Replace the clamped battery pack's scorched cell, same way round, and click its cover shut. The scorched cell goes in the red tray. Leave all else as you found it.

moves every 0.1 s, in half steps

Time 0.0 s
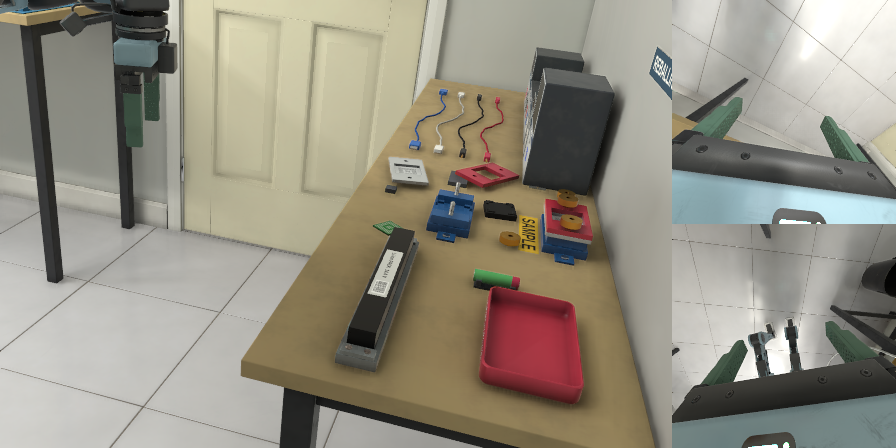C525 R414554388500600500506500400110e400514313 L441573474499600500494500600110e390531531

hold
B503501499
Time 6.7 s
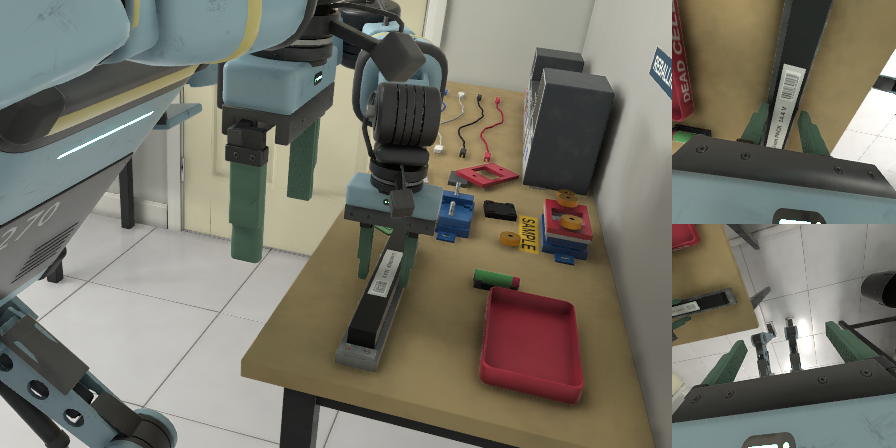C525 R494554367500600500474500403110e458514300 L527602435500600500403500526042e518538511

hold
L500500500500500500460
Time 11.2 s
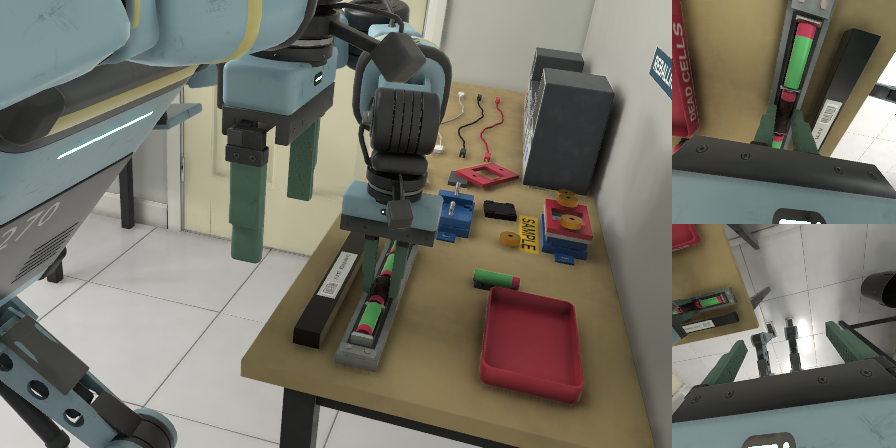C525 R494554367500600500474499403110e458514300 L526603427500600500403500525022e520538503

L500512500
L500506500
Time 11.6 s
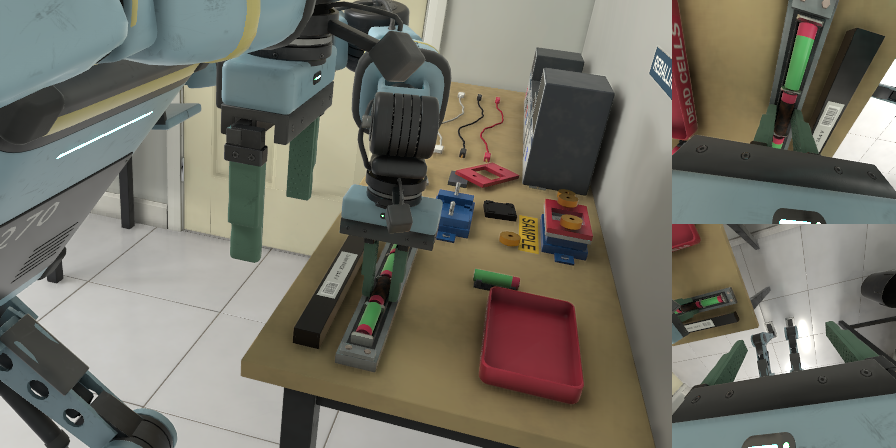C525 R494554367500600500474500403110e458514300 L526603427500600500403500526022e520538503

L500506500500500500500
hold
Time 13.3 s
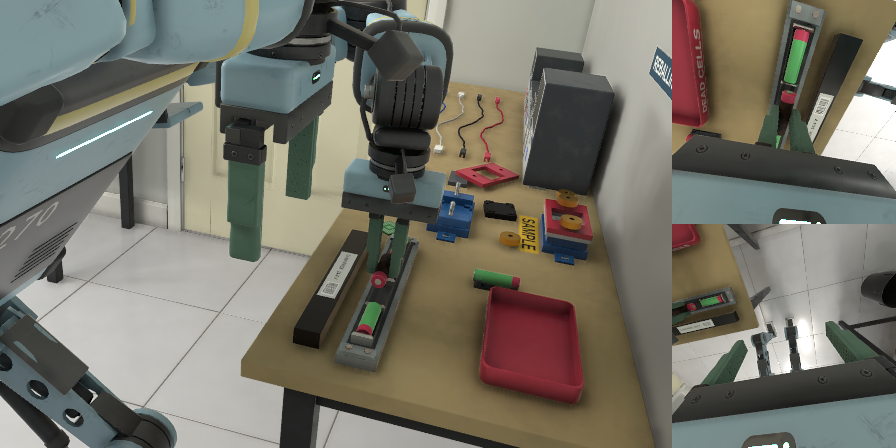C525 R494554367500600500474500403110e457514300 L525595427500600500403500526016e519535504

hold
hold
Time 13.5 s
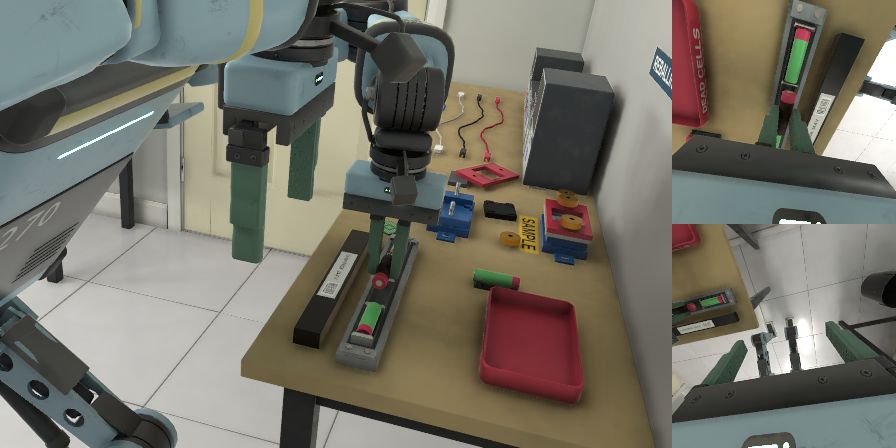C525 R494554367500600500474500403110e458514300 L526595427500600500403500526016e520535504

hold
hold
hold
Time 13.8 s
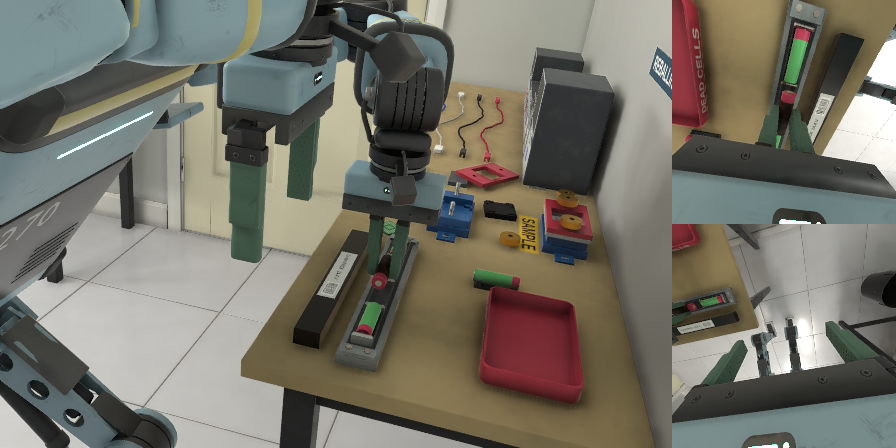C525 R494554367500600500474500403110e458514300 L525595427500600500403500526016e520535504

hold
L514500498500498500500
L535500497500494500500e499494494
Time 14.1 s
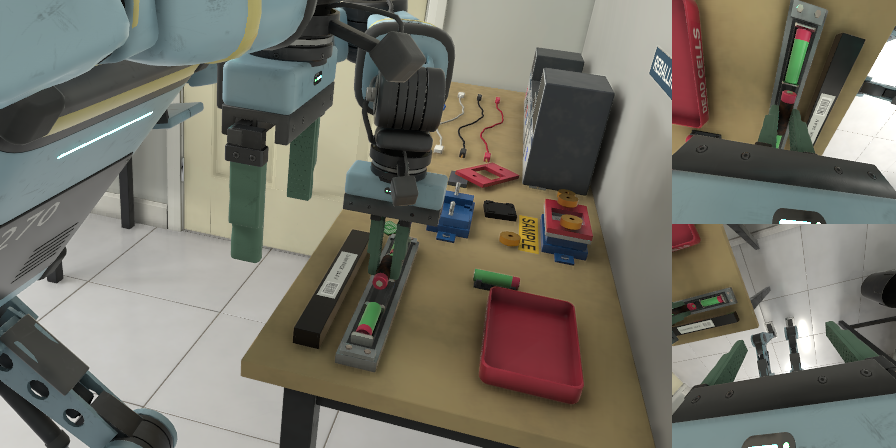C525 R494554367500600500474500403110e458514300 L527595427500600500403500525016e520535504

L562500494500488500500
L585498494501484498500
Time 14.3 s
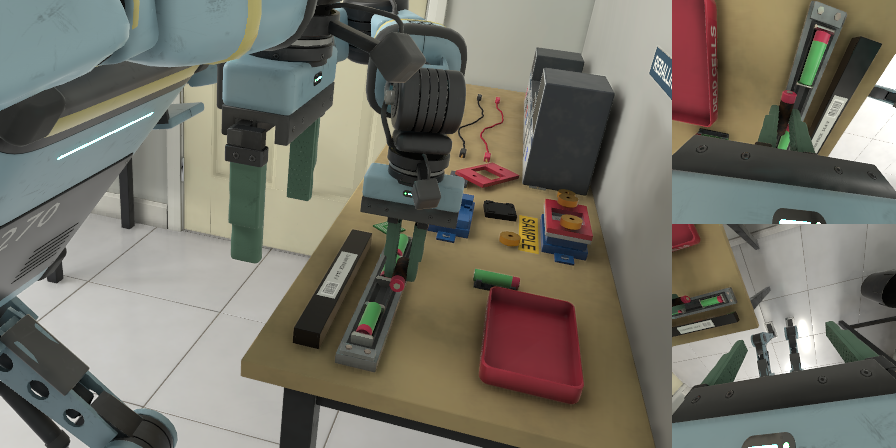C525 R494554367500600500474500403110e458514300 L533595426500600500402500521016e520534502

L599498492501482498500
L604498491501482498500
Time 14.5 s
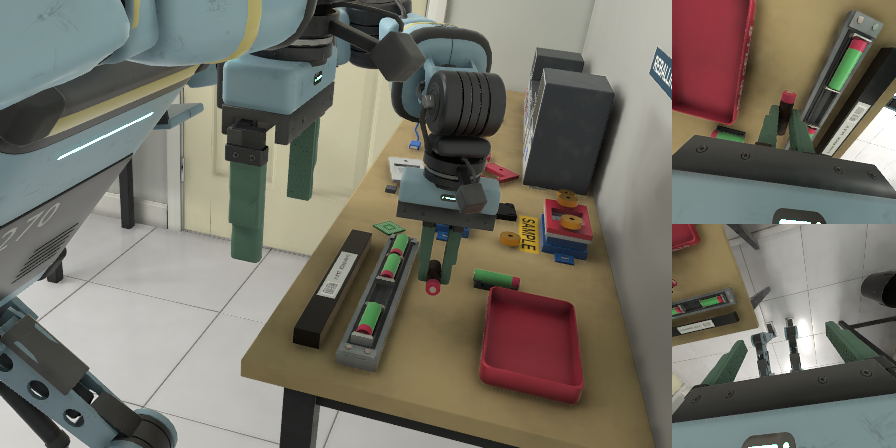C525 R494554367500600499474500403110e458514300 L543595425500600500401500514016e521535499

L606498492500482500500
L600500493498482499500
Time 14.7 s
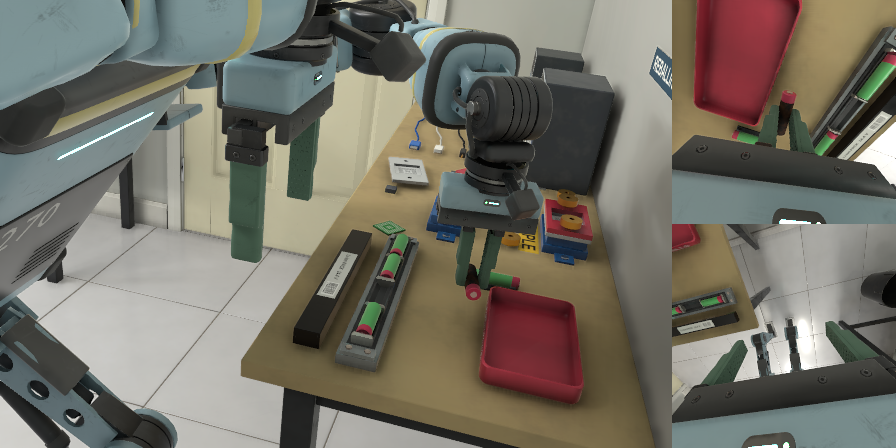C525 R494554367500600499474499403110e458514300 L555595424499600500400499507016e522537494

L579514495500484497500
L556528495500486497500
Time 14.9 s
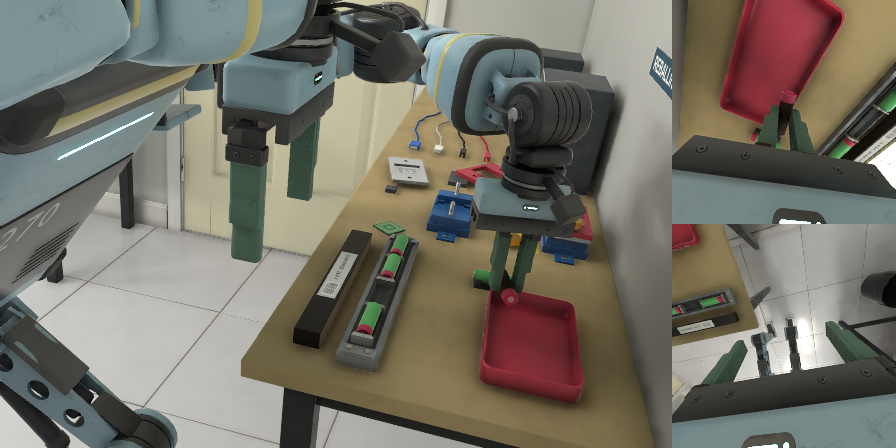C525 R494554367500600499474499403110e458514300 L564596424499600500400499501016e523538490

L531542496501490498500e503518480
L511550498501492498500e502518491
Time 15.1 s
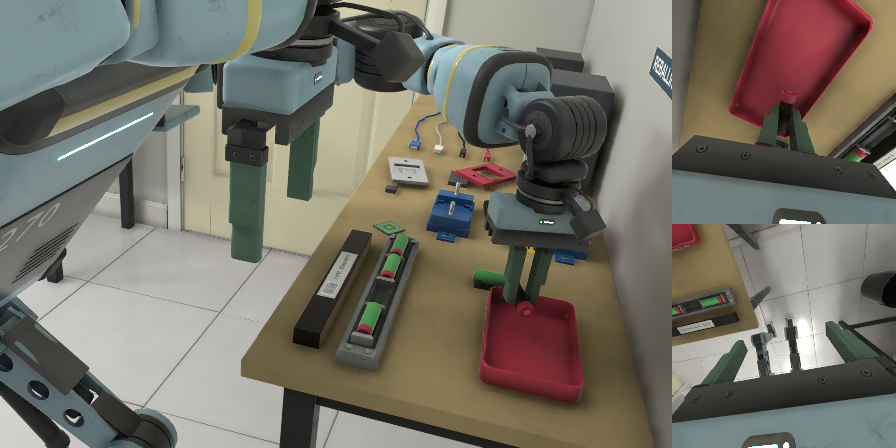C525 R494554367500600499474500403110e458514300 L568601424500600500400500497016e524540487

L503542500e500518500
L500526500e500508500
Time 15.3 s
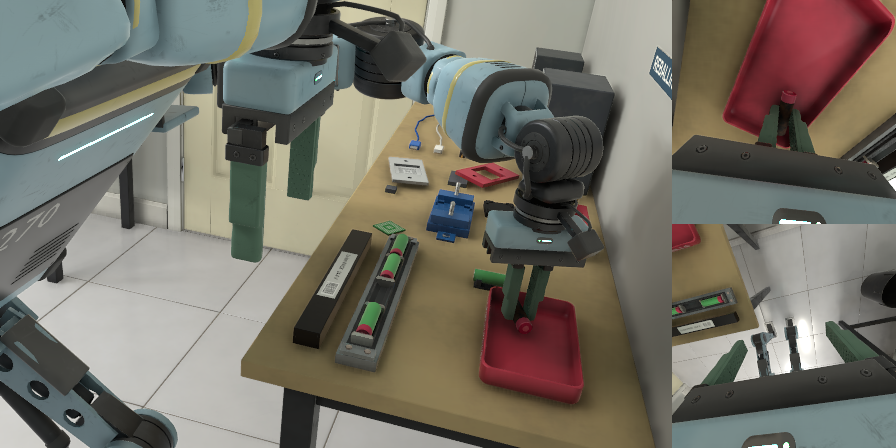C525 R494554367500600500474500403110e458514300 L568605423500600500400500495016e524542486

L499514502e501504498
hold
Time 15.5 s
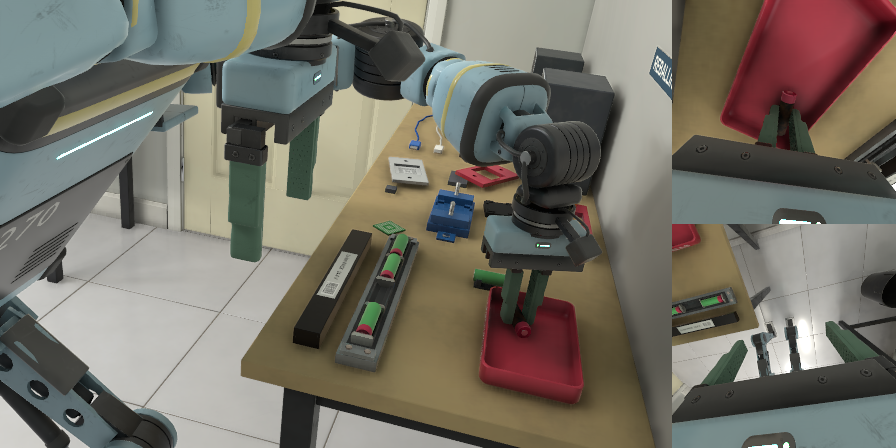C525 R494554367500600500474500403110e458514300 L568606423501600500400501495016e524542486

hold
L499508502499500502511
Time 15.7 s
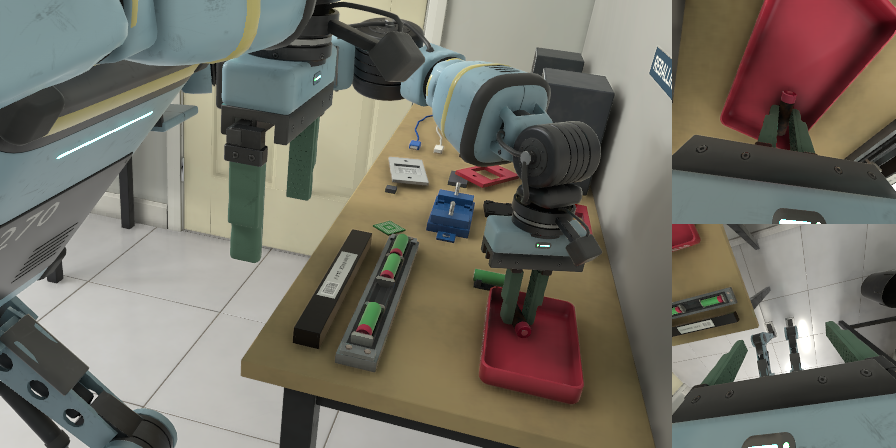C525 R494554367500600500474500403110e458514300 L568606423501600500400501495016e524542486

hold
hold
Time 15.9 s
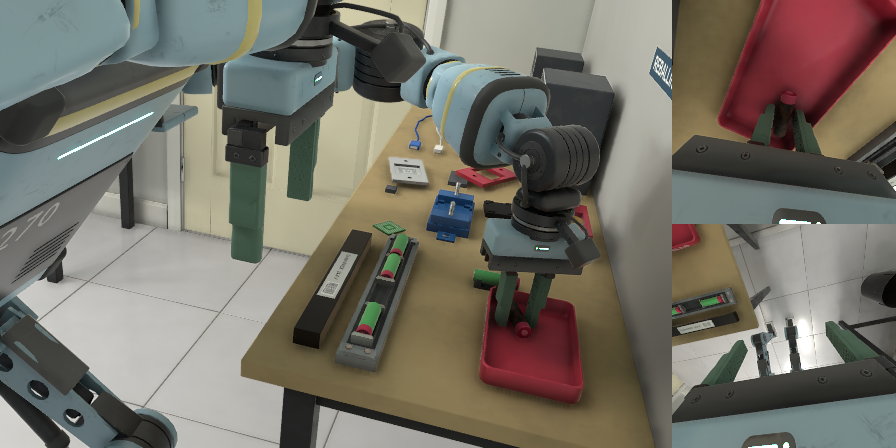C525 R494554367500600500474500403110e458514300 L568607424500600500400500495027e524543487

hold
L498494499
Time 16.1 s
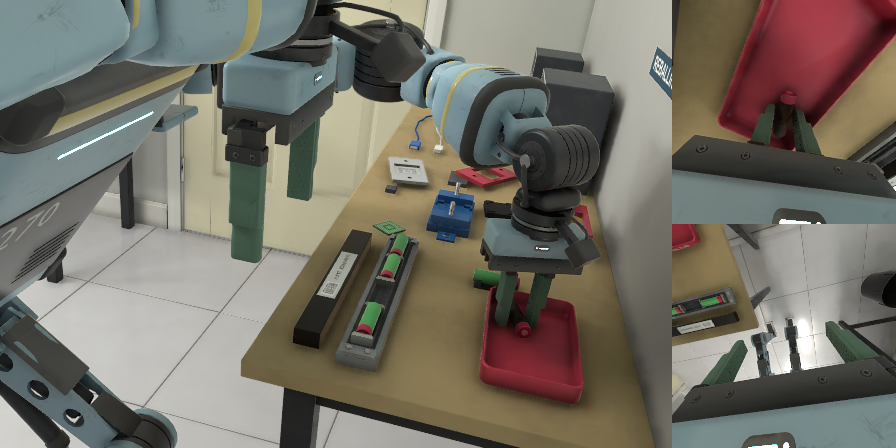C525 R494554367500600500474500403110e458514300 L568607424500600500400500495027e524543487

L500482500500496500500
L500468500500492500500
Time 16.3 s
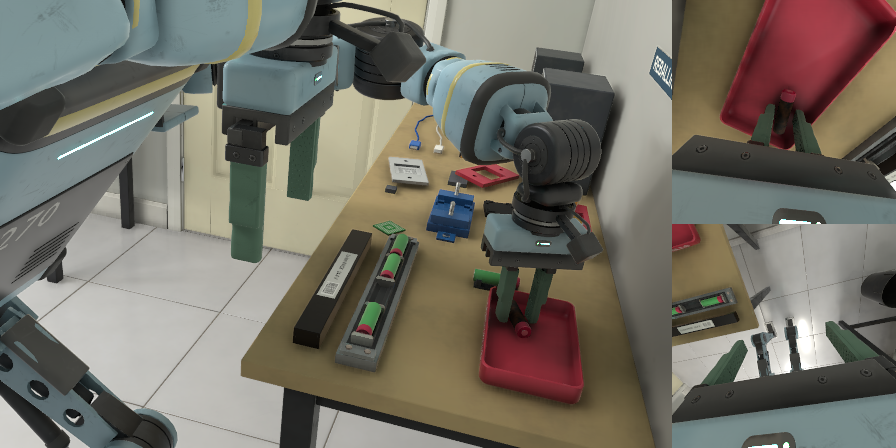C525 R494554367500600500474500403110e458514300 L568605424500600500400500493027e524542487

L500456500500488500500
L499456504500484500504
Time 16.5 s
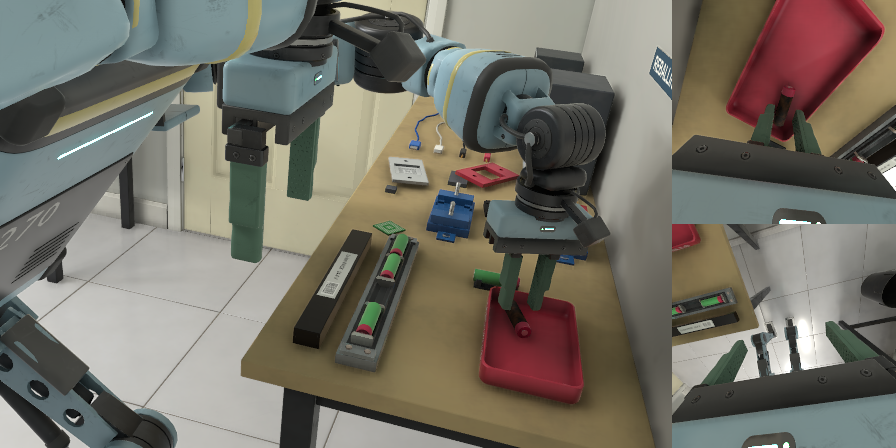C525 R494554367500600500474500403110e458514300 L568600424500600500401500488027e524540487

L496466512500476500500
L492482521500470500500
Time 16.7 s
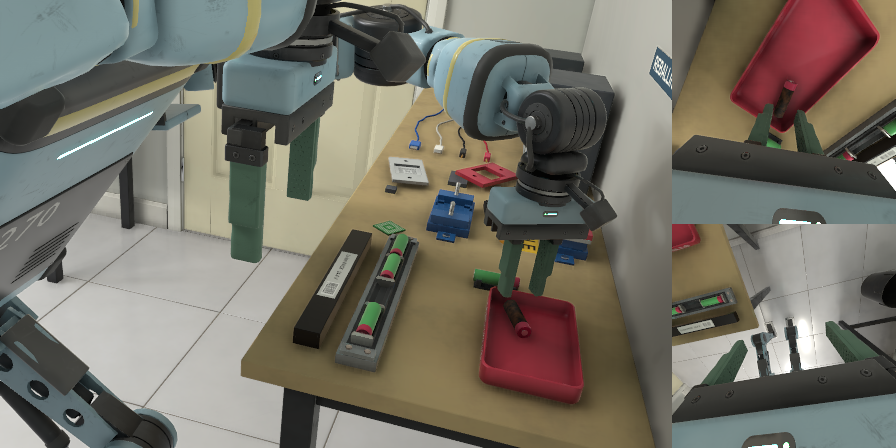C525 R494554367500600500474500403110e458514300 L567597425500600500402500478031e523538488

L491492526500466500500
L491498528500464500500
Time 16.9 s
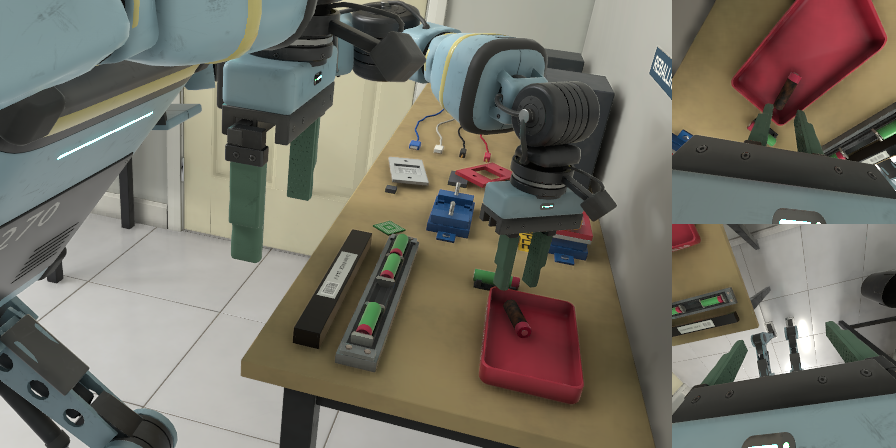C525 R494554367500600500474500403110e458514300 L566596428500600500406500465031e523537492

L490500530500464500500
L490500530500464500500
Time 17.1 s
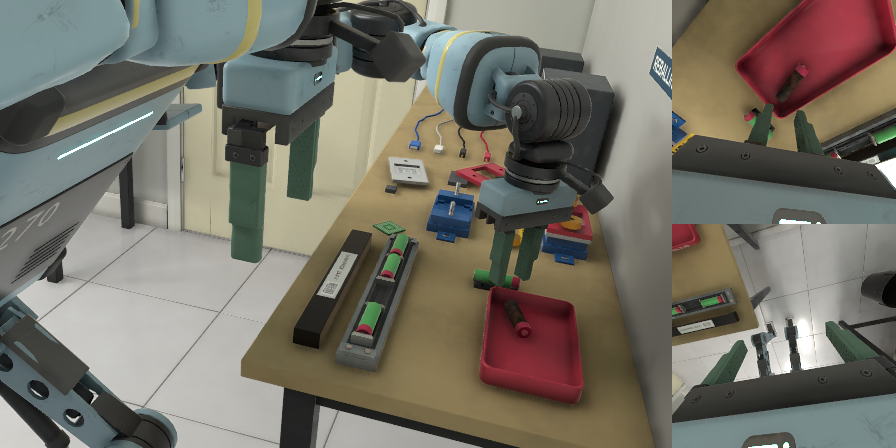C525 R494554367500600500474500403110e458514300 L565596432500600500412500453031e522537495

L494500528500462500500
L497500528500462500500
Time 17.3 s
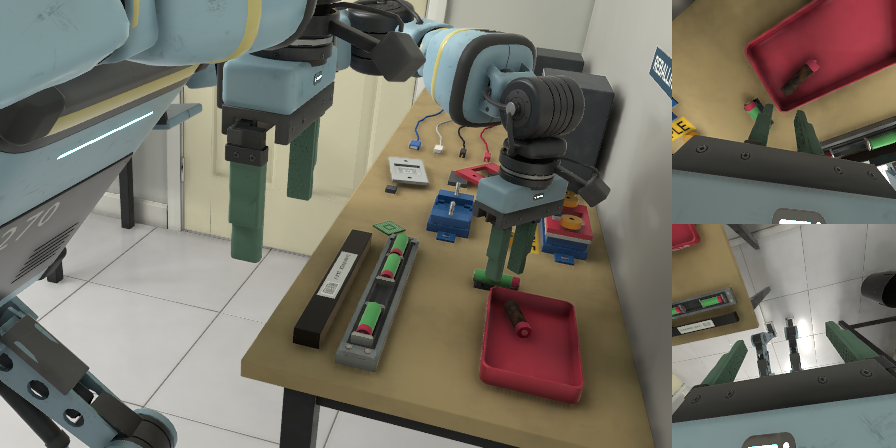C525 R494554367500600500474500403110e458514300 L565596435501600500420500440031e521537498

L500500527500464500500
L500502527499464502500e494494521
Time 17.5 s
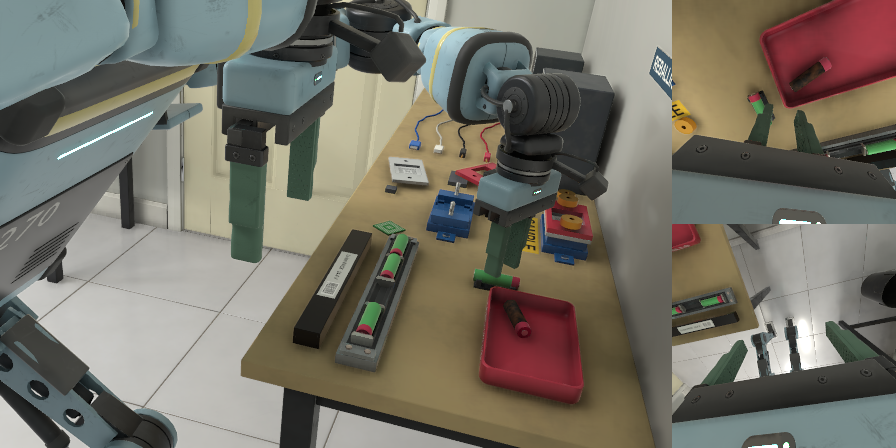C525 R494554367500600500474500403110e458514300 L565596438500600500429500430031e521537501

L502502527499462502500
L505500526500462500500
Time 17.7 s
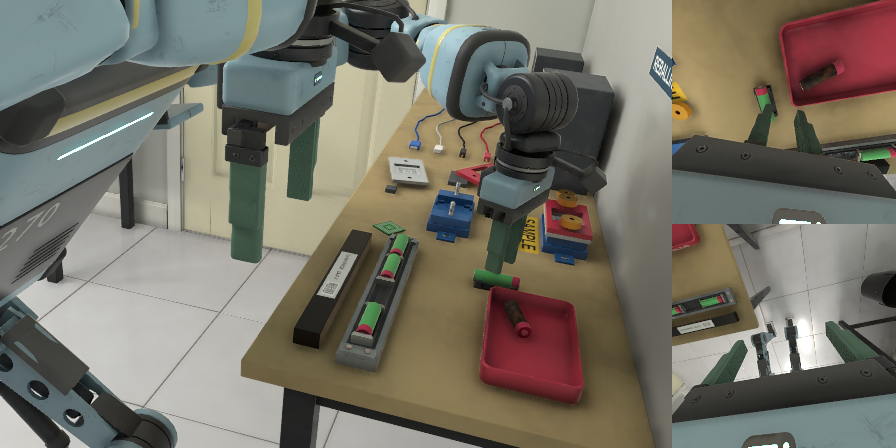C525 R494554367500600500474500403110e458514300 L565596441500600500440500420031e520536503

L506500525500464500500
L506502525500464500500
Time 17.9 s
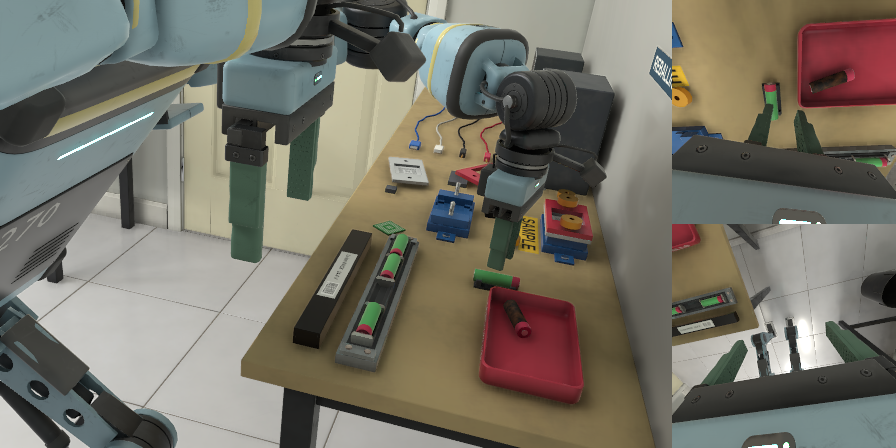C525 R494554367500600500474500403110e458514300 L566596443500600500452500412031e519536505

L506502525500464500500
L506502522500468500500
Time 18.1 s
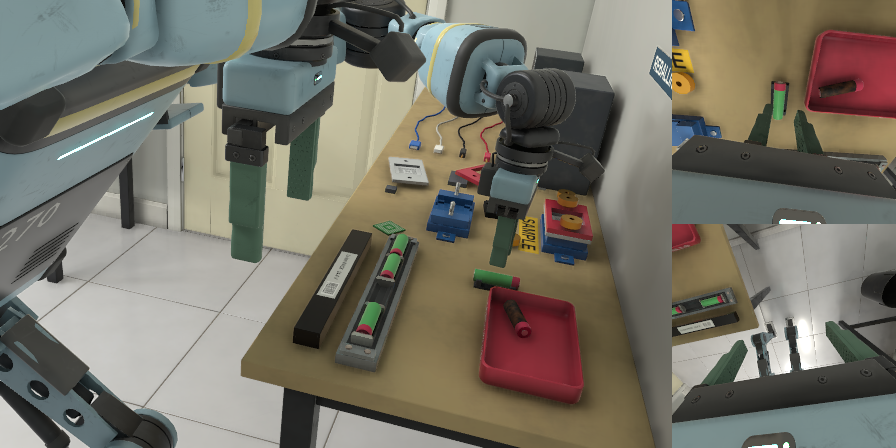C525 R494554367500600500474500403110e458514300 L566596446500600500464500407031e519536507

L505500516500476500500
L503500512500484500500
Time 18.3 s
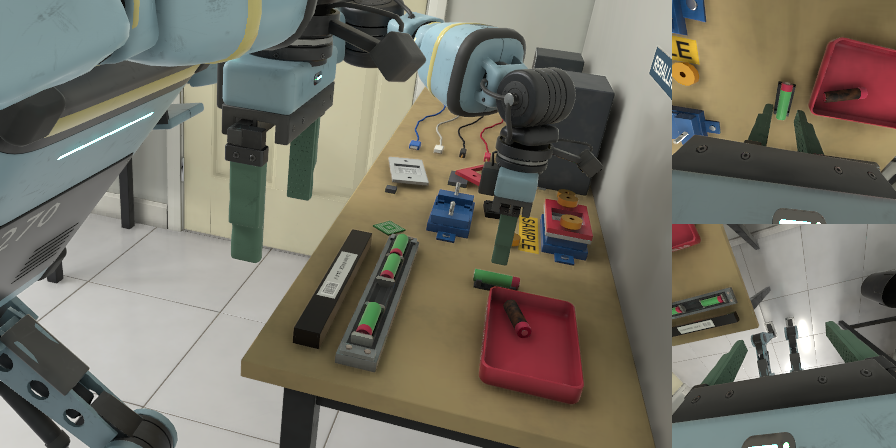C525 R494554367500600500474500403110e458514300 L567596448500600500472500404031e519536508

L501500506500492500500
hold
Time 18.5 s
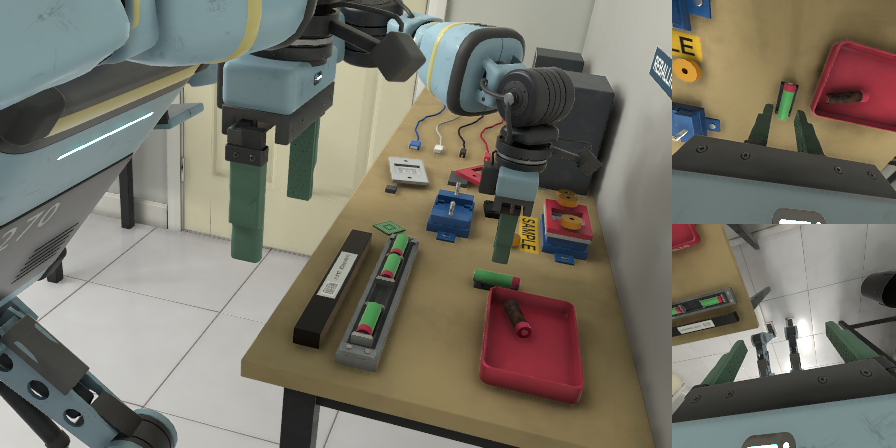C525 R494554367500600500474500403110e458514300 L567596448500600500474500403031e518536509

hold
hold
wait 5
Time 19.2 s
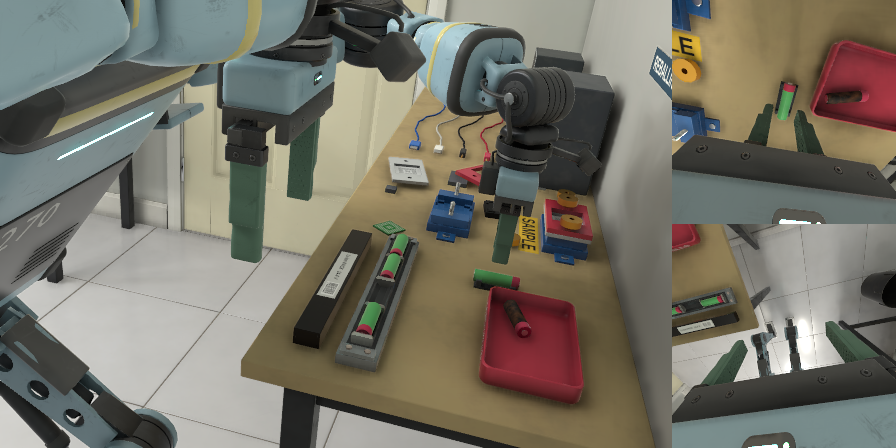C525 R494554367500600500474500403110e458514300 L567596448500600500474500404031e518536508

L501508498
L502520497
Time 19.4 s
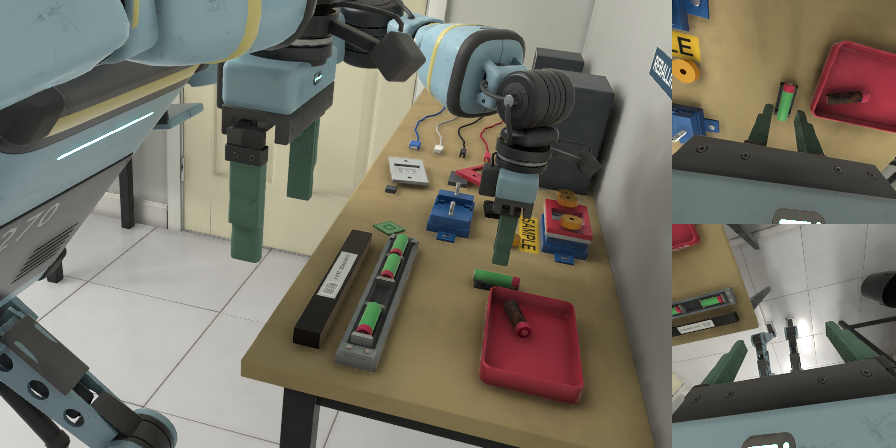C525 R494554367500600500474500403110e458514300 L567598448500600500474500404031e518536508

L501532496502498501500
L501538496
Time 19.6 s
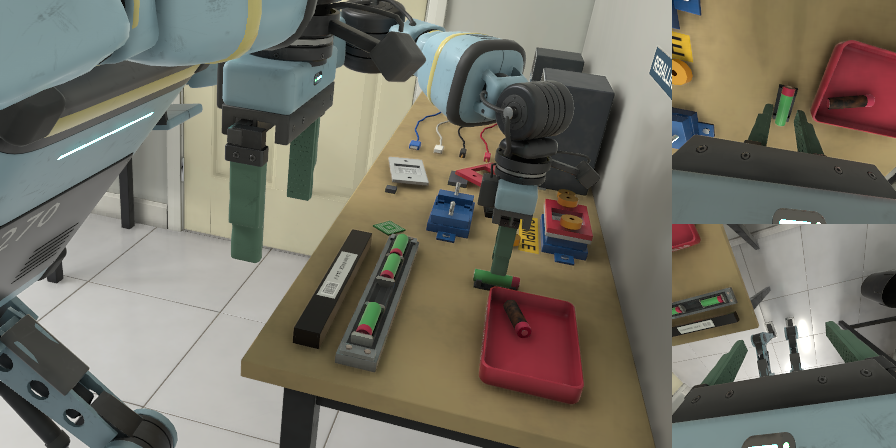C525 R494554367500600500474500403110e458514300 L567601447500600500474500403031e519538507

L501532498
L500524500e499504502
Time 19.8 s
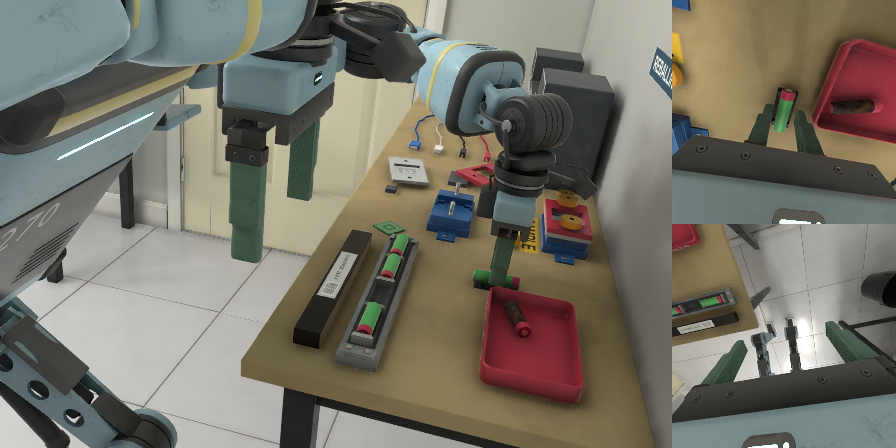C525 R494554367500600500474500403110e458514300 L567605447499600500475500403031e519540507

L500512500
hold
